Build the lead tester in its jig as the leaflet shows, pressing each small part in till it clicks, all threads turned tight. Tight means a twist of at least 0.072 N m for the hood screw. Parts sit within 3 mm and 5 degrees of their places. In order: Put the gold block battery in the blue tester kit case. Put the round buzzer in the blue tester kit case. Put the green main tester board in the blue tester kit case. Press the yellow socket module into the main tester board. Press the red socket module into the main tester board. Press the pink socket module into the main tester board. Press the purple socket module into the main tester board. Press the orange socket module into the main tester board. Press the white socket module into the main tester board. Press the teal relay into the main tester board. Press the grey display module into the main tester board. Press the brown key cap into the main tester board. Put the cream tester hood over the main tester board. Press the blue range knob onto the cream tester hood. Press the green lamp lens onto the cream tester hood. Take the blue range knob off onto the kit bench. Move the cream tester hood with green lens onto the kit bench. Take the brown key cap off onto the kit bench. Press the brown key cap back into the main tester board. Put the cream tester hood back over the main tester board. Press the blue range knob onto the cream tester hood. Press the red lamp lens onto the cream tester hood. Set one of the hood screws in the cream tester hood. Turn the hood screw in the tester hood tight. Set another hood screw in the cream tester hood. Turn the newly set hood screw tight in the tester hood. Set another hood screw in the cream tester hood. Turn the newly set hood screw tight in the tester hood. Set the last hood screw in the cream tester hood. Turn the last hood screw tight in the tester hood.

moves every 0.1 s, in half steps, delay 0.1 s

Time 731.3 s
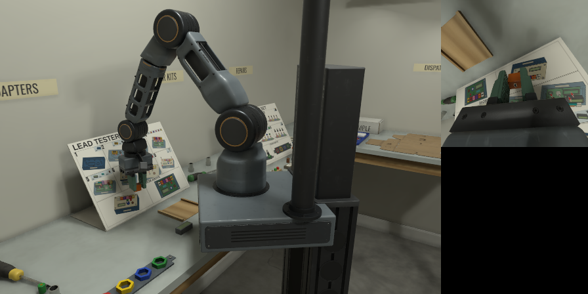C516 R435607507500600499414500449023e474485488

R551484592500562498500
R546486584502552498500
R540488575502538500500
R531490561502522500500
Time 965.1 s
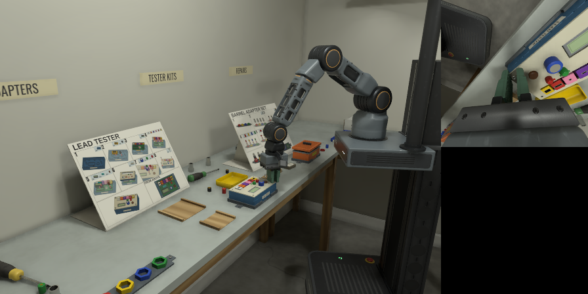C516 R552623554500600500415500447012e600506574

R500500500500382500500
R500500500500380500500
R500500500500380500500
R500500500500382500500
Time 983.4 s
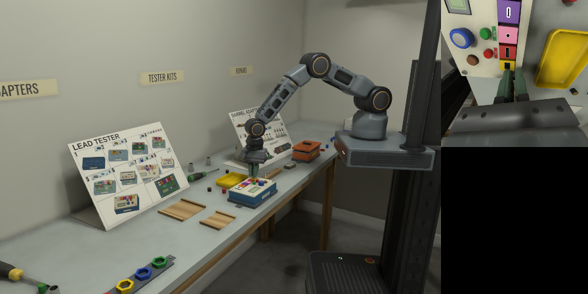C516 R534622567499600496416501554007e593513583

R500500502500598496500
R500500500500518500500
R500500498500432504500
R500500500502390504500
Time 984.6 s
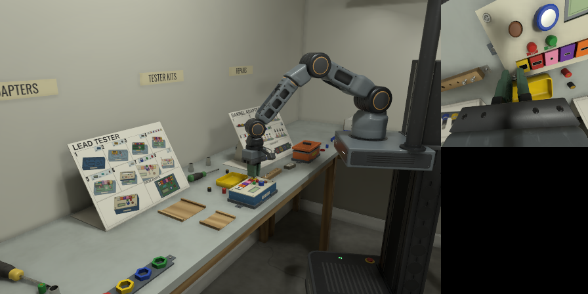C516 R534622567499600496448496415012e593513583

R500500502502382504500
R500500500502380504500
R500500500502380504500
R500500500502382504500
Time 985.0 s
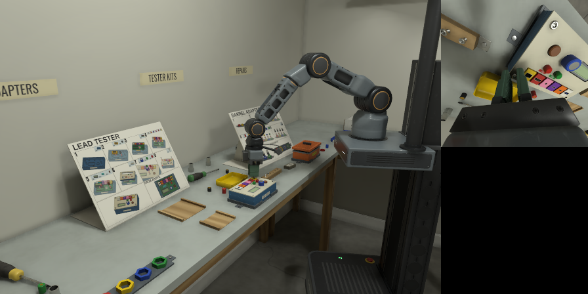C516 R534622567499600497542498409012e593513583

R500498500502382504500
R500500500500380504500
R500500500500380504500
R500500500502382504500
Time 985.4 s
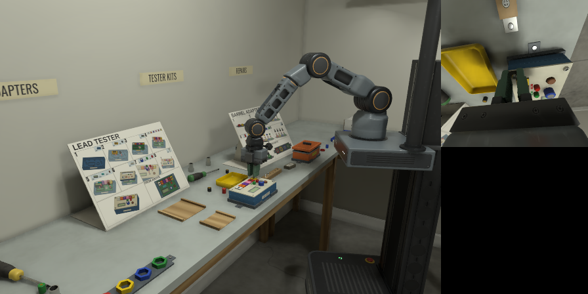C516 R534622567499600496593500464012e593513583

R500500500502382504500
R500500500502380504500
R500500500502380504500
R500500500502382504500
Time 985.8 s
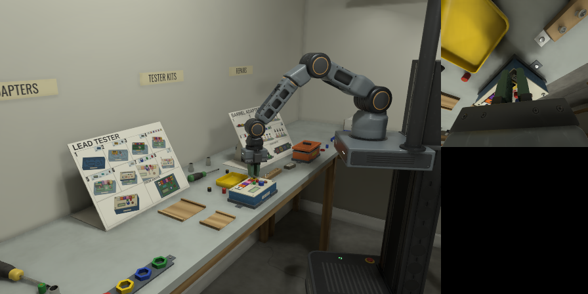C516 R534622567499600497587502549012e593513583

R500500500500382504488
R500500500500380504500
R500500502502388504500
R500500500502430502500
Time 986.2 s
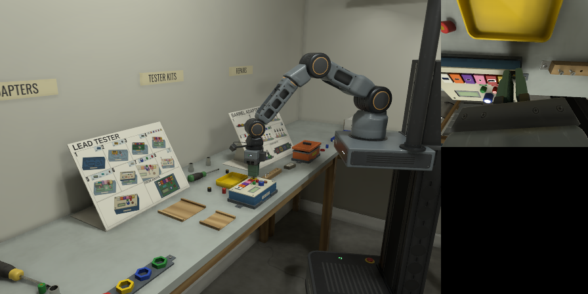C516 R534622567499600497521503598007e593513583

R500500500500474500500
hold
hold
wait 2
R500500500500548500500
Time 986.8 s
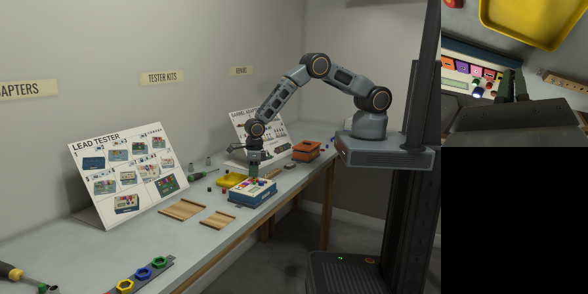C516 R534622567499600497509503600007e593513583

R500500500498598498500
R500500500498618496500
R500500500498618496500
R500500500498618496500
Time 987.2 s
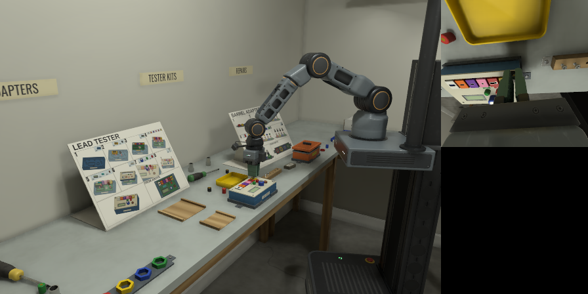C516 R534622567499600497577503564007e593513583

R500498500498618496500
R500498500498620496500
R500498500498620494500
R500498500498618494500
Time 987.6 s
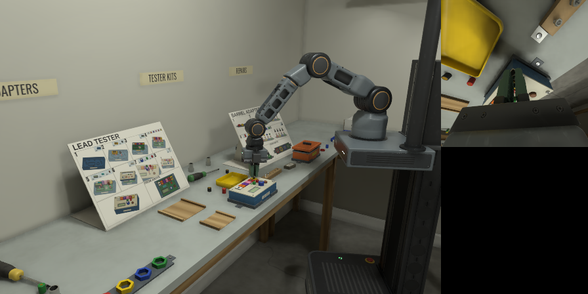C516 R534622567499600496598501482007e593513583

R500500500498618496500
R500498500500620496500
R500498500498620494500
R500500500498618496500
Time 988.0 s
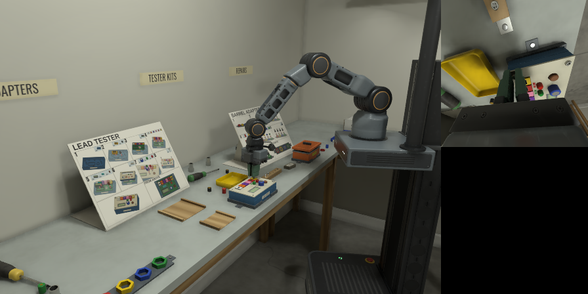C516 R534622567499600497558499419007e593513583

R500498500498618496500
R500498500498620496500
R500498500498620496500
R500498500498620496500
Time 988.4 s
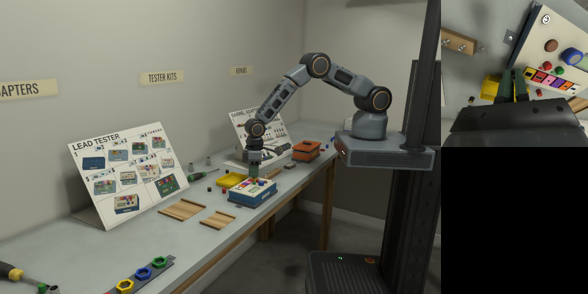C516 R534622567499600497475497403007e593513582

R500498500498618496500
R500498500498618496500
R500498500498620496500
R500498500498620496500
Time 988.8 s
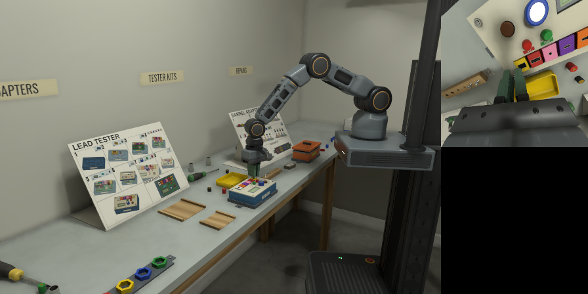C516 R534622567499600497405498468007e593513583

R500498500498618496500
R500498500500618496500
R500498500500620496510
R500500500498620496505
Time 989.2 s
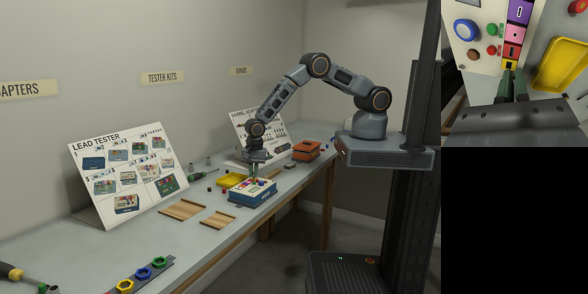C516 R534622567499600497409500542007e593513583

R500500500498604496500
R500498500500522498500
R500500500500434502500
R502500500500390504500
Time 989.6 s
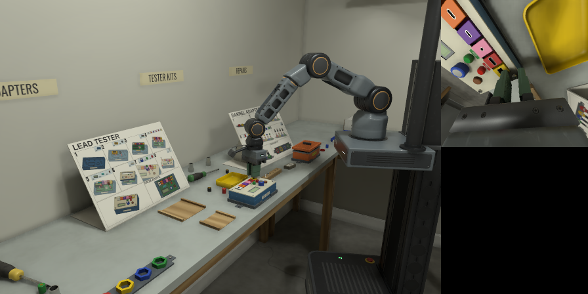C516 R534622567499600497434502575013e593513583

R502500502502380504500
R500500502502380504500
R500500500502380504500
R500500500500380504500
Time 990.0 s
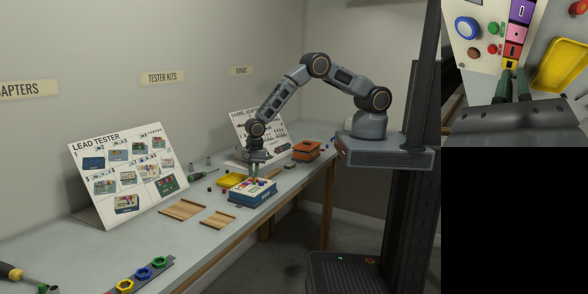C516 R534622567499600497401499487012e593513583

R500500500500380504500
R500500500502382504500
R500500500502382504500
R500500500502382504500
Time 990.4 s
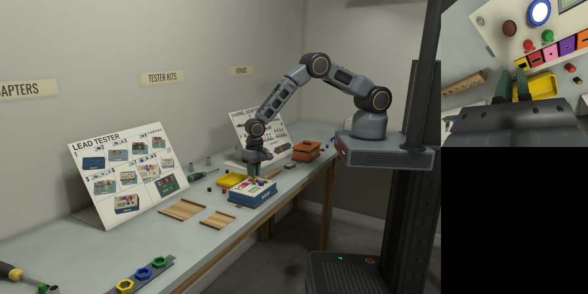C516 R534622567499600497447497415012e593513583

R500500500502382504500
R500500500502380504500
R500500500502380504500
R500500500500382504500
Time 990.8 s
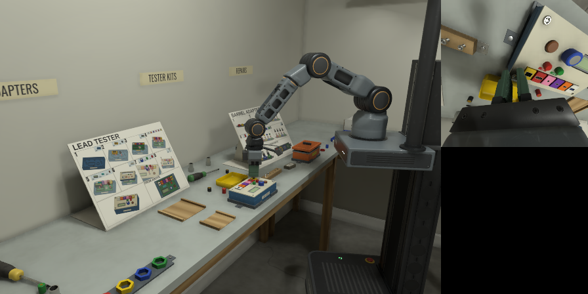C516 R534622567499600497521497402012e593513583

R500500500500382504500
R500500502502380504500
R500500500502380504500
R500500500502382504500
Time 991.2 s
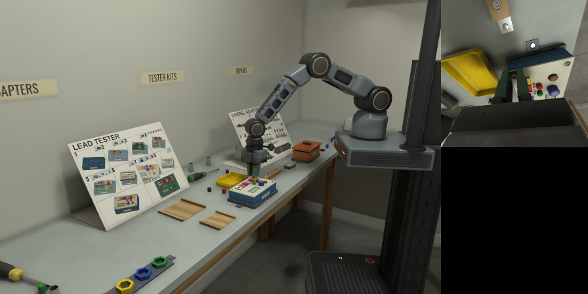C516 R534622567499600497593500464012e593513583

R500500500502382504500
R500498500502380504500
R500498500502380504500
R500500500502382504500
